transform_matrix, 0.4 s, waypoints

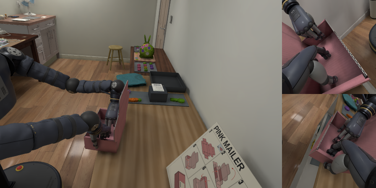R 548 -79 818, 1 -9 -100, 19 98 -8, 12, tips 15 32 124, 23 60 125, 6 58 124, -10 43 54, -22 41 52. L 590 66 797, 1 -1 -100, 16 99 -1, 65, tips 15 -7 124, 24 -87 126, 6 -87 125, -10 -40 66, -21 -39 60. Base. Camera 670 -665 1428, 8 86 -50, 100 -4 8
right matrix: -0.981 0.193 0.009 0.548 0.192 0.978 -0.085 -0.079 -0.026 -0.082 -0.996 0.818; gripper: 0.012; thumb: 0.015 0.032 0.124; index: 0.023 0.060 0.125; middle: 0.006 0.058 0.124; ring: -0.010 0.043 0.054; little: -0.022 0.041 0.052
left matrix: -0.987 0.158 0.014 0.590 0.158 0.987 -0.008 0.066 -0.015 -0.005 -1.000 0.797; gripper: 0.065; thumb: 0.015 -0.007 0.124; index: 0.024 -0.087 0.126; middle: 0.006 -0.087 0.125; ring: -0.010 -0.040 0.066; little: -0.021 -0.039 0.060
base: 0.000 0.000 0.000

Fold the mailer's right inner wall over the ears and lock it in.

right matrix: -0.982 0.191 0.007 0.548 0.191 0.981 0.020 -0.081 -0.003 0.021 -1.000 0.806; gripper: 0.026; thumb: 0.015 0.026 0.124; index: 0.023 0.068 0.126; middle: 0.006 0.068 0.125; ring: -0.010 0.041 0.064; little: -0.021 0.039 0.058
left matrix: -0.987 0.161 0.000 0.590 0.161 0.987 0.024 0.069 0.004 0.024 -1.000 0.781; gripper: 0.067; thumb: 0.015 -0.006 0.125; index: 0.024 -0.086 0.126; middle: 0.006 -0.090 0.126; ring: -0.010 -0.040 0.065
